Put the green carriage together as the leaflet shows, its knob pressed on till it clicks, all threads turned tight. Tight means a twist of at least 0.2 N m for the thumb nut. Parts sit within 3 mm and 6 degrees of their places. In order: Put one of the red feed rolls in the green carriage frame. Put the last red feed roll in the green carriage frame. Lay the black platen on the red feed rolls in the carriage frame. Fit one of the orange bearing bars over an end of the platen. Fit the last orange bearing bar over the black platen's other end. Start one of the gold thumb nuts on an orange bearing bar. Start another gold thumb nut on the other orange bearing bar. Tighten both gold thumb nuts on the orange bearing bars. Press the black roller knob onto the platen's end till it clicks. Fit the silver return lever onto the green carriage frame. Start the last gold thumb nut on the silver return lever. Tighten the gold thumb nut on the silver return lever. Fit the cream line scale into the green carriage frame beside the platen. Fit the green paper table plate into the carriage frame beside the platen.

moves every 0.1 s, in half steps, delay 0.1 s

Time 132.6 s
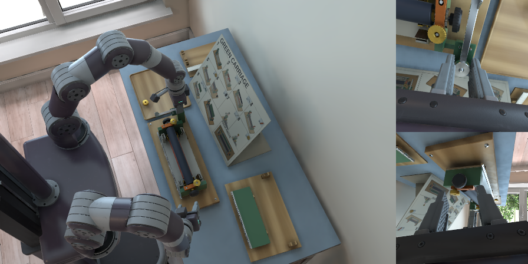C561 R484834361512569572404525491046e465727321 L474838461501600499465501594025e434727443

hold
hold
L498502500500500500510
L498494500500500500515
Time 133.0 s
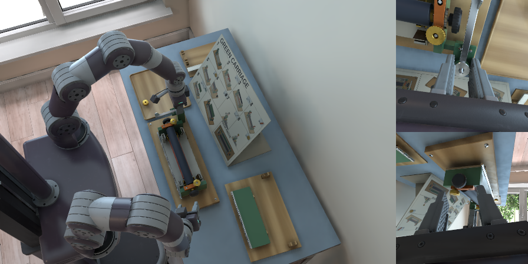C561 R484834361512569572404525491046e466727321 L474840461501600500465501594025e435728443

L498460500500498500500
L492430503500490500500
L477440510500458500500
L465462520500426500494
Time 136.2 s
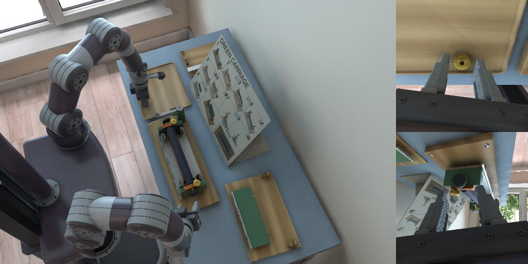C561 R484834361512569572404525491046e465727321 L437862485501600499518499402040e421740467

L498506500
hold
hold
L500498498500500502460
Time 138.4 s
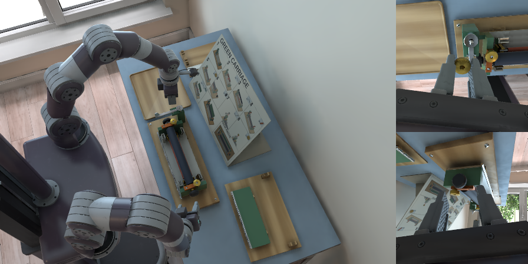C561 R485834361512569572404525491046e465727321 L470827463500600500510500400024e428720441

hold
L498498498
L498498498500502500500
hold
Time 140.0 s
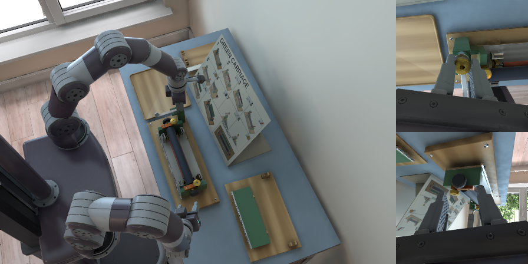C561 R484834361512569572404525491046e466727321 L476834462501600500509500400024e434725442

L496502499
L494492499
L496480499500498500500
L496474499
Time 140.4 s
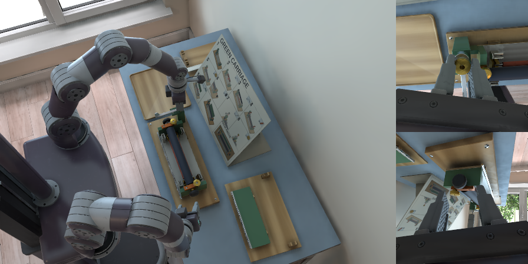C561 R485834361512569572404525491046e466727321 L476834461500600500509500400024e433725442

L496482499
hold
hold
hold
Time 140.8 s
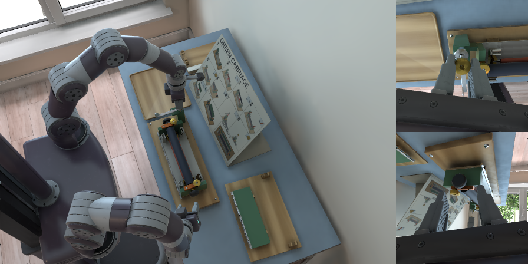C561 R484834361512569572404525491046e465727321 L475830461501600500510500400024e432723441

L498500500501500492500
L498502498501502484500
L498508498501502484500
L498514498500500490500
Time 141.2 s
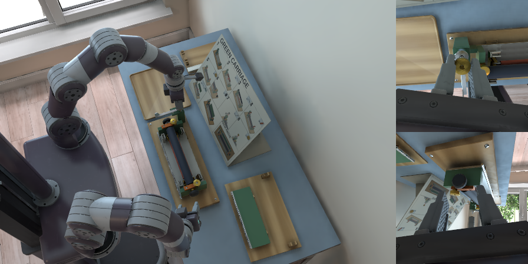C561 R484834361512569572404525491046e465727321 L475831461507600500509500400024e430722441

L500516500
L500514500
L498512498
L498512498
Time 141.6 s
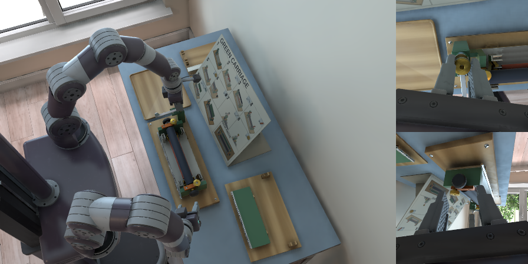C561 R484834361512569572404525491046e466727321 L475834461511599501509500400024e430723442

L500512498
L500504500
hold
hold
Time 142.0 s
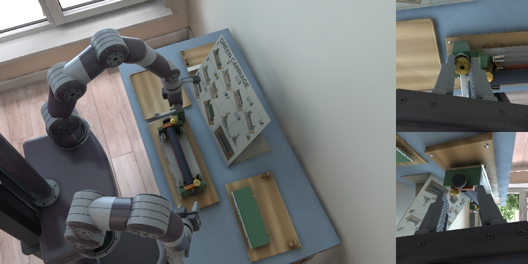C561 R484834361512569572404525491046e466727321 L475836461511599501509500400024e431724442

L502500498500548498500
L502500498500598498500
L502500498500616498500
L500500498498616498500
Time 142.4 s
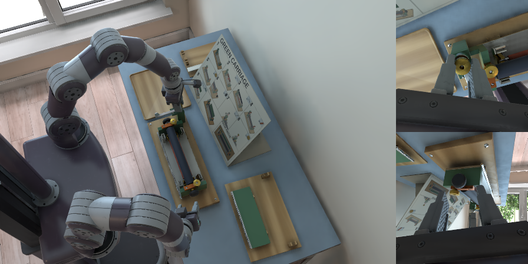C561 R484834361512569572404525491046e466727321 L475836461510599497474500403024e431725443

L500500498498616498500
L500500498498618498500
L500500498498618498500
L500500498500618498500
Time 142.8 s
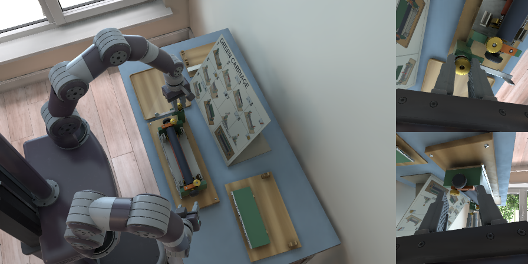C561 R484834361512569572404525491046e466727321 L475836461505599490409500459024e432727445

L500500498500616498500
L500498498498616498500
L500498498498618498500
L500498500500618498500
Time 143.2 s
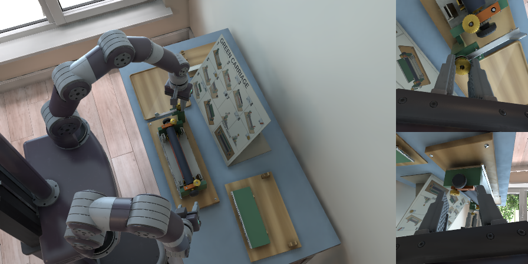C561 R484834361512569572404525491046e466727321 L475836461496599491410501544024e435729445

L500498500500616498500
L500498500498616498500
L500498500498616498500
L500498500498616498500
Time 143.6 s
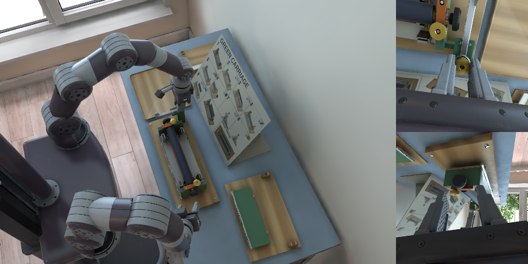C561 R484834361512569572404525491046e465727321 L475836461490600498477500597024e437730443

L500498500498616498500
L500498500498616498500
L500498500498616500500
L500498500498616500500
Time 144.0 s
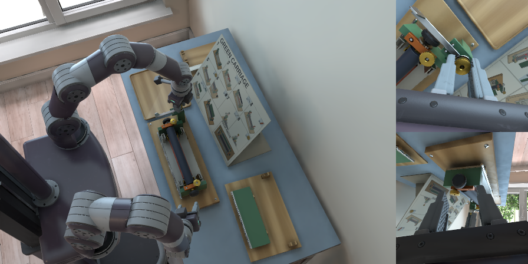C561 R484834361512569572404525491046e466727321 L475836461493600506561499579024e436728440

L500498500498616500500
L500498500498616500500
L500498500498616500500
L500498500498600500500
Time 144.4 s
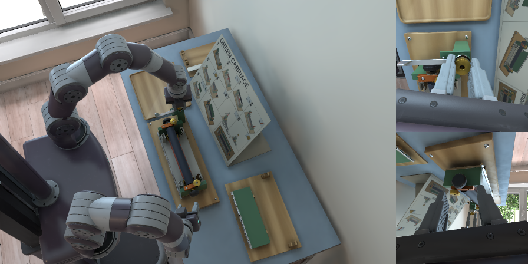C561 R484834361512569572404525491046e466727321 L475836461501599510600499503024e434726439

L500498500500518500500
L500498500500428500510
L500498500500388500507
L498498500502382500500
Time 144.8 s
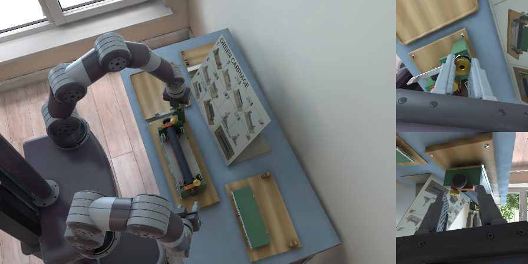C561 R484834361512569572404525491046e466727321 L475836461502600510599499488029e434726439

L496498501502382502500
L496500501500382502500
L498500500500382500500
L498498498500382500500
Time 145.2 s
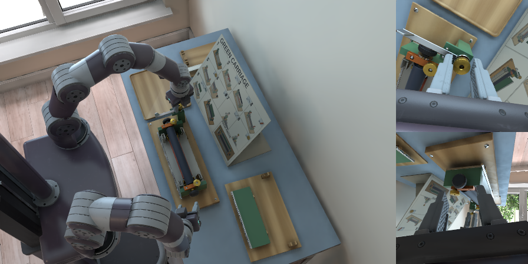C561 R484834361512569572404525491046e465727321 L475836461493600507572500570031e436728440

L498498498502384500500
L498498498502384502500
L498500498500382500500
L498500498500382500500
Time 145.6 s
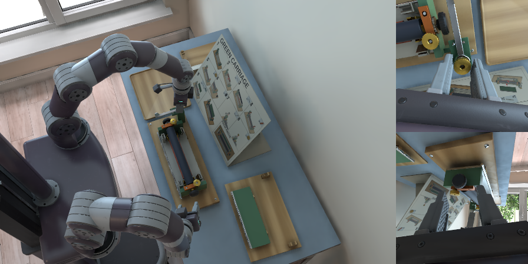C561 R484834361512569572404525491046e465727321 L475836461490600499490500600031e437730442

L498498500500384500500
L498498500500384500500
L500498498500384500500
L500498498500382500500
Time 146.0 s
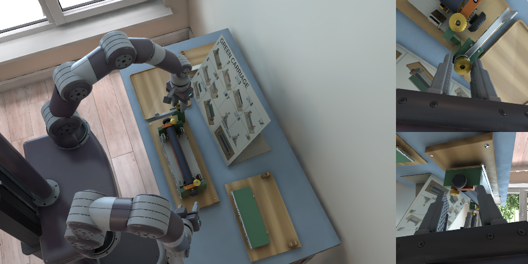C561 R484834361512569572404525491046e465727321 L475836461495599491416501555031e435729445

L498498498500382500500
L498498500500384500500
L500498500500384500500
L500498500502384502500
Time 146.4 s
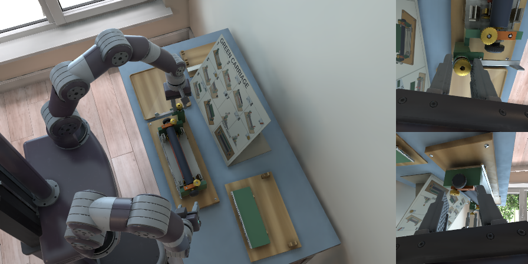C561 R484834361512569572404525491046e465727321 L475836461504599489405501469031e432728445

L498498500502384502500
L498498500500382500500
L498498500500382500500
L498498500502390500500
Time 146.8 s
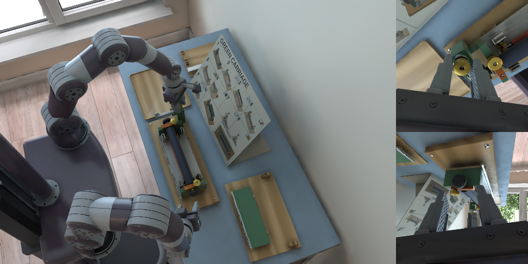C561 R484834361512569572404525491046e466727321 L475836461510599496465500406031e431725444

L498500498502432500500
L500498498500476500500
hold
L498500500
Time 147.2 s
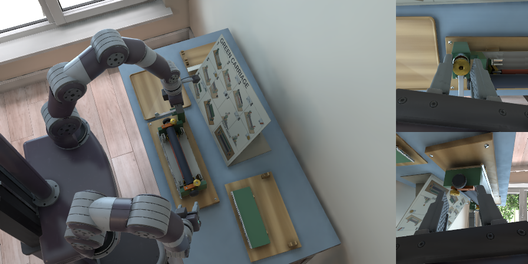C561 R484834361512569572404525491046e465727321 L476836461511599502517500402031e431724442

L496500501500510500469
L498498500500550500500
L498498498500594500500
L498498498500614500500
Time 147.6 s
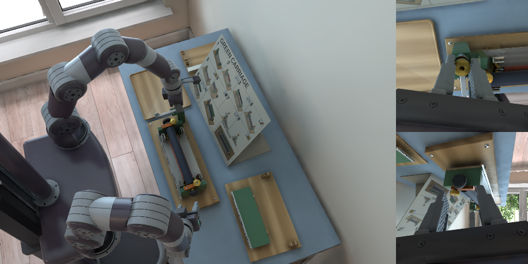C561 R484834361512569572404525491046e465727321 L476836461511599500501500400024e431724443

L498498498498618500500
L498498498498618498500
L498498500498618498500
L498498500500618498500
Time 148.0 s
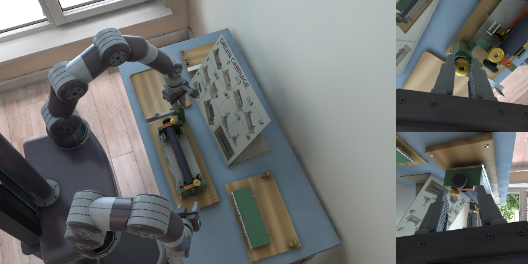C561 R484834361512569572404525491046e465727321 L475836461507599492424500435024e432726445

L498498500500616498500
L500498500500618498500
L500498502500618498500
L500498502500618498500
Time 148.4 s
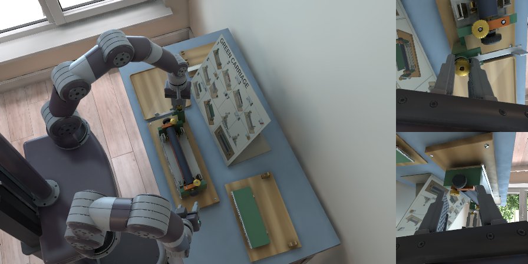C561 R484834361512569572404525491046e465727321 L475836461498599489402500519024e434729445

L500498502500618498500
L500498502498616498500
L502498502498616498500
L502498502497618496500
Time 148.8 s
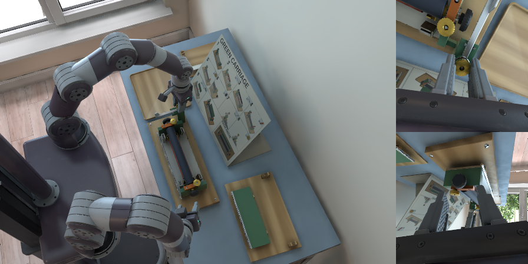C561 R484834361512569572404525491046e466727321 L475837461491599495454500589024e436730444

L502498502497618496500
L502498502498618498500
L502498500498618498500
L502498500498618498500
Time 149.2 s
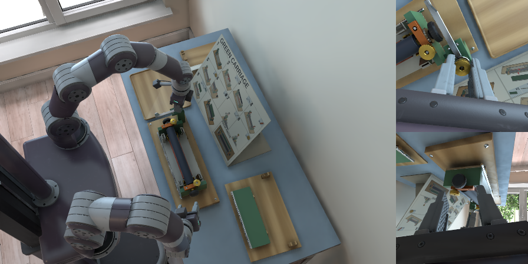C561 R484834361512569572404525491046e466727321 L475837461491599504540500592024e437729441

L502498500498618498500
L502498500498618498500
L502498498498616498500
L502498498500616498500
